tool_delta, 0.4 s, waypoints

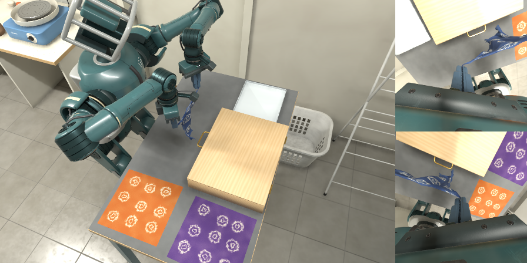R -121 816 663, 4 100 0, 20 -1 -98, 2. L -43 813 854, 2 100 -3, -84 0 -54, 2. Base. Camera 1091, -4 79 61, 100 5 0

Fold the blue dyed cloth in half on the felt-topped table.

R506492501500500500501 L507508500500500500499 B500500500
